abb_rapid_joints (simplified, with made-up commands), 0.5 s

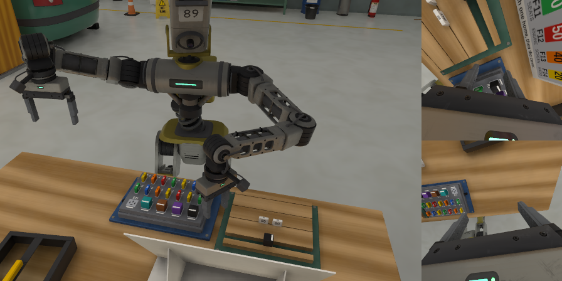R joints 128 62 -99 97 -69 111 -143, 400 -330 314, 0 0 -100, 0 -100 0, 110. L joints 81 34 -79 91 83 -96 102, 483 150 101, 0 0 -100, 72 -69 0, 55. Torso joints 426. Base. Camera 1177 208 790, -83 -9 -55, -12 99 1
T_ROB_R: MoveAbsJ [127.7,61.9,-99.5,96.5,-69.1,111.3,-142.8], v10, fine, tool0;
T_ROB_R: g_MoveTo 110.0;
T_ROB_L: MoveAbsJ [81.0,34.5,-78.8,91.0,82.6,-96.1,101.7], v10, fine, tool0;
T_ROB_L: g_MoveTo 54.9;
Set_torso [425.9];
Set_base [0.0,0.0,0.0];

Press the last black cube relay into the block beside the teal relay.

T_ROB_L: MoveAbsJ [78.8,46.9,-75.1,84.1,81.6,-95.9,112.0], v300, fine, tool0;
